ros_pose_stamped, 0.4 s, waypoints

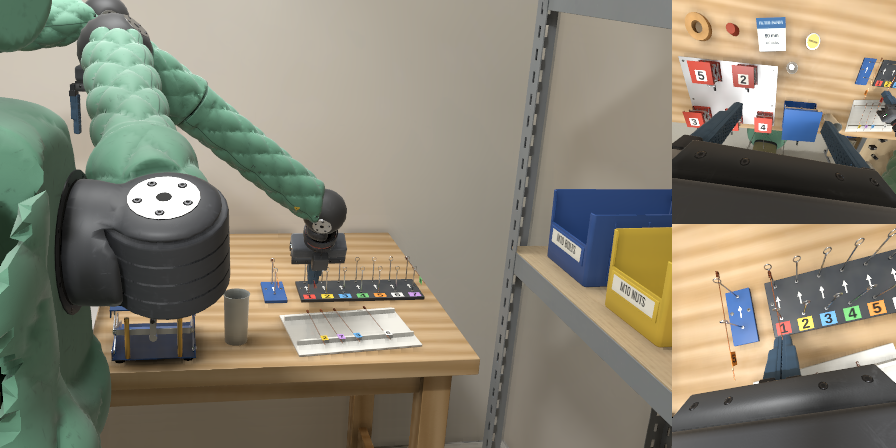R 846 -428 67, 49 6 -87, 13 -99 1, 0. L 811 -16 380, 0 0 -100, 0 -100 0, 110. Camera -747 -374 711, 95 -6 -31, -4 -100 5
right_pose: {position: {x: 0.8461, y: -0.4281, z: 0.0670}, orientation: {x: -0.964, y: -0.064, z: -0.256, w: 0.014}}
right_gripper: {position: 0.0000}
left_pose: {position: {x: 0.8109, y: -0.0163, z: 0.3800}, orientation: {x: -1.000, y: 0.000, z: 0.001, w: 0.000}}
left_gripper: {position: 0.1100}

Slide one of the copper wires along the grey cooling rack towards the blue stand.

right_pose: {position: {x: 0.8704, y: -0.4251, z: 0.0664}, orientation: {x: -0.964, y: -0.064, z: -0.257, w: 0.014}}
right_gripper: {position: 0.0003}
left_pose: {position: {x: 0.8108, y: -0.0164, z: 0.3800}, orientation: {x: -1.000, y: 0.000, z: 0.001, w: 0.001}}
